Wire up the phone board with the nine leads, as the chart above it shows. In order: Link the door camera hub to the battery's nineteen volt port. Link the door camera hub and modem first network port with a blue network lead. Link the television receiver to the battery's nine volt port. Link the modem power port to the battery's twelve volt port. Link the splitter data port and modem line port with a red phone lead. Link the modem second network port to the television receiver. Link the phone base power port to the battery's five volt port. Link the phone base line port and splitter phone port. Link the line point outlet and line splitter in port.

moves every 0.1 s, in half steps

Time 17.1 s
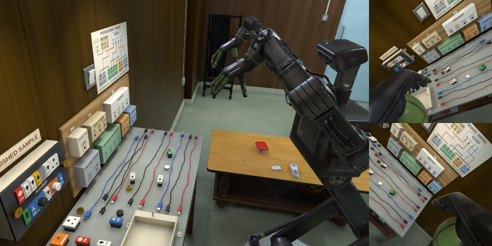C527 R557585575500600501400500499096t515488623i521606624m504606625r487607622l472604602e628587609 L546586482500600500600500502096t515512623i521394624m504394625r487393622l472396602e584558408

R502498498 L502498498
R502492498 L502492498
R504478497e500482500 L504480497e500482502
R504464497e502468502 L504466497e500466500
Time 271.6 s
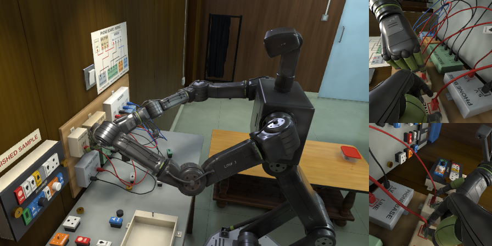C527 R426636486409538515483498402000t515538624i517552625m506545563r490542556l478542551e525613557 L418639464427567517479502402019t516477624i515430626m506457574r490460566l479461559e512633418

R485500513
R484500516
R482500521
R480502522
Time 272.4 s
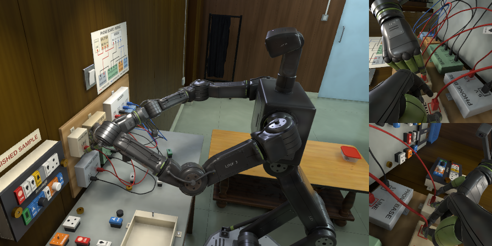C527 R425636486408538513484497401000t515539624i516553625m506545563r490542556l478542551e524612557 L419638463427567517479502402019t516477624i515430626m506457574r490460566l479461559e512633418

hold
hold
hold
R487502517
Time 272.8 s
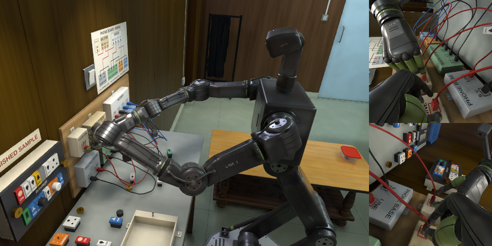C527 R425636486408538513485497401000t515539624i516553625m506545563r490542556l478542551e524612557 L419638463427567517479502402019t516477624i515430626m506457574r490460566l479461559e512633418

R498500507r500501500
R499500504t501506497i501493497m500500502r500500502l500499501
Rt501494500i500507500m500500504r500499503l500499503
Rt501486500i499516500m500499506r500498508l501498507
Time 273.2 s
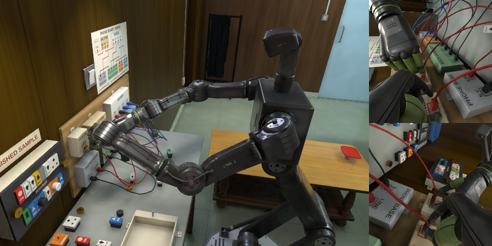C527 R425636486409538515483498402000t515538623i516554625m506545565r490542558l478541552e524613557 L418639464428567517479502402019t516477624i515430626m506457574r490460566l479461559e511633418

R498498507t500484501i498517500m500498508r500499505l501499504
Ri498517501m500499506
Rt500495500i499508500m500499504r500500502l500500502
Rt500499500i500501500m500500502
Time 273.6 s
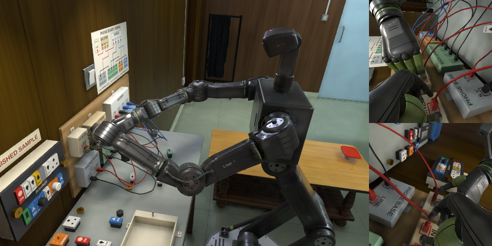C527 R424636487409538516482498402021t515523624i515573625m506544573r490541563l479540557e524613557 L418639464428567517479502402019t516477624i515430626m506457574r490460566l479461559e512633418

Ri500497500r500500502
Rr500500502l500500501
Rr500499501
Rr500499501
Rl501499501
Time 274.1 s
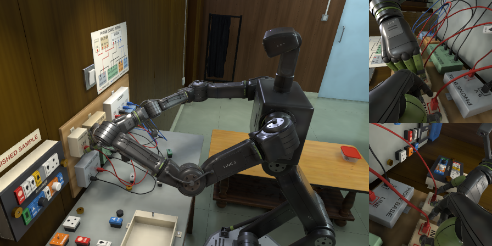C527 R425636486409537516482498402019t515523624i515571625m506543574r490540566l479539559e524613557 L418639464428567517479502402019t516477624i515430626m506457574r490460566l479461559e512633418

hold
hold
R506494500 L504496501
R511492501e498490501 L507494502
R519484500 L511492501
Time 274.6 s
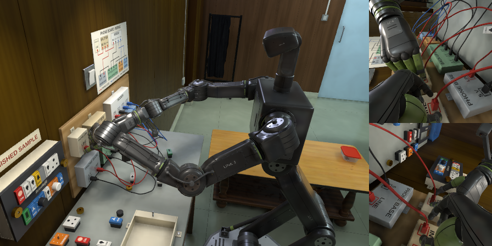C527 R426635486409537516482498402019t515523624i515571625m506543574r490540566l479539560e524612557 L419638464428567517479502402019t516477624i515430626m506457574r490460566l479461559e512633417

R531478498 L515488499
R547474501499502498500 L520484497
R563474504499504496500 L527480497
R577478510499506496500 L533478497
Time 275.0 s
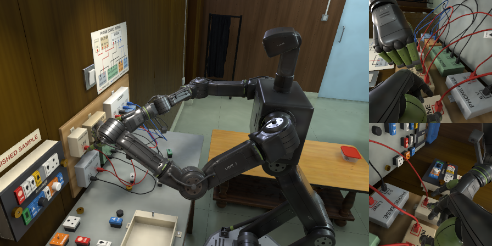C527 R437630486410539517480498402019t515523624i515571625m506543574r490540566l479539560e526611563 L423635463427567516479502402019t516477624i515430626m506457574r490460566l479461559e513635415

R588486517498508494500 L541478497500498500500
R590496529496510493500 L547480495500496500500
R587506540496510493500 L552486493500496500500
R584516554497510492500 L558490491500494500500
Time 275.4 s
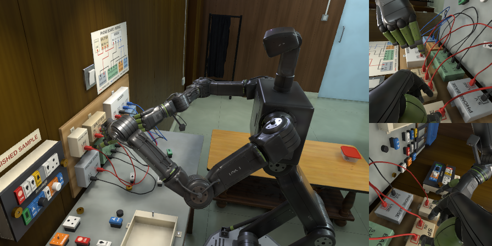C527 R455631493413543522474496404019t515523624i515571625m506543574r490540566l479539560e530615574 L433632461427567514482502402019t516477624i515430626m506457574r490460566l479461559e517639410

R578520563497512491500e530510559 L560494490499492498500
R573524568497514491500 L560502490499490498500
R570526571497514491500 L558508491498488501500
R569528574497512491500 L558516489498486501500e537534479
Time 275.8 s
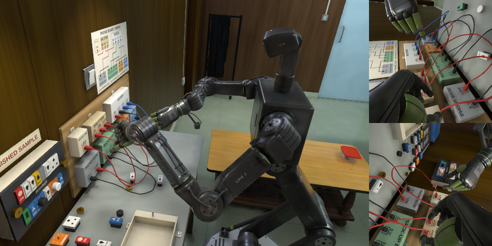C527 R471636507418550529465496406019t515523624i515571625m506543574r490540566l479539560e537618587 L445633458426567508491501400019t516477624i515430626m506457574r490460566l479461559e524645403

R564530578497512491500 L556524490500484500500
R557530582496512489500 L554528490500484500500
R551528584496514489500 L554530490500484500500
R546528588499514490500 L553530489499482498500
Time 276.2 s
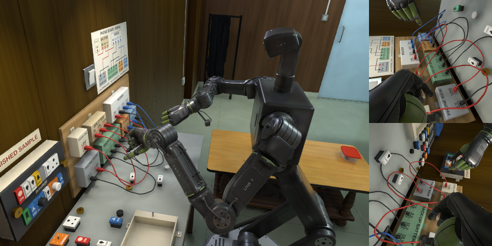C527 R482642523424555533457496410019t515523624i515571625m506543574r490540566l479539560e550621600 L455639456425567500501501400019t516477624i515430626m506457574r490460566l479461559e534653399

R541528590499512490500 L553530489497482499500
R539528592497512491500e583486559 L553530489498482501500
R539528592497512491500 L553530489500482500500e549530494
R539528590497512491500 L553530489500482500500e549530496
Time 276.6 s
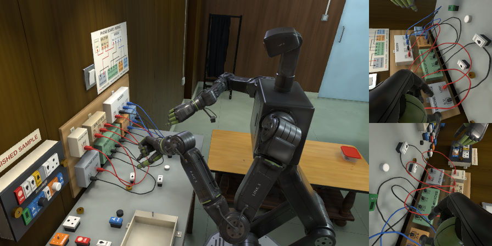C527 R492650545432562539448498414019t515523624i515571625m506543574r490540566l479539560e568618613 L468646452427567488517500401019t516477624i515430626m506457574r490460566l479461559e544659395

R536528589497512491500 L551530489498484501500e549526496
R533524580497512491500 L545524489498486501500
R529520568497510492500 L539520491499488498500
R520514548498508494500 L529516492499490498500
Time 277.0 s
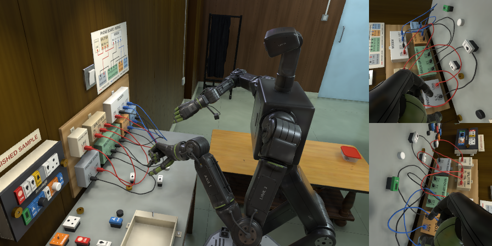C527 R499655562439567543442499419019t515523624i515571625m506543574r490540566l479539560e586614620 L477652450428567480527500404019t516477624i515430626m506457574r490460566l479461559e554664394

R515508531 L519512494500494500500
R506504513 L509506497500496500500
hold
hold
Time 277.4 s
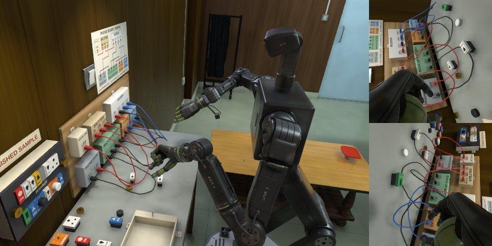C527 R500656564440567543441499419019t515523624i515571625m506543574r490540566l479539560e590613621 L479653449429567478529500404019t516477624i515430626m506457574r490460566l479461559e557665394

R502498499
hold
hold
R501498497 L501498497
R499498496 L501498496
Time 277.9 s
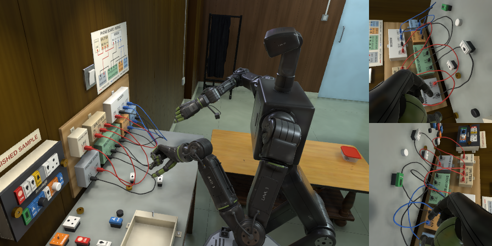C527 R500656564440567543441499419019t515523624i515571625m506543574r490540566l479539560e590613621 L478653449429567478529499404019t516477624i515430626m506457574r490460566l479461559e557665394

hold
hold
hold
hold
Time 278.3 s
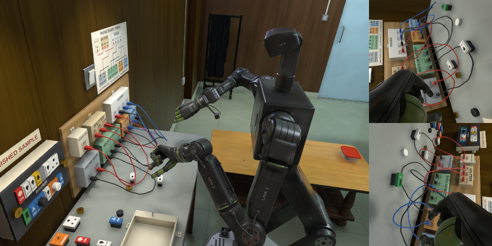C527 R500656564440567543441499419019t515523624i515571625m506543574r490540566l479539560e589613621 L478653449429567478529499404019t516477624i515430626m506457574r490460566l479461559e557665394

hold
hold
hold
hold
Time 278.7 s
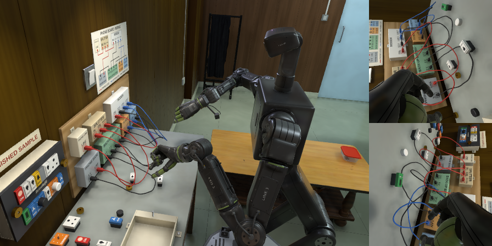C527 R500656564440567543441499419019t515523624i515571625m506543574r490540566l479539560e589613621 L478653449429567478529499404019t516477624i515430626m506457574r490460566l479461559e557665394

done
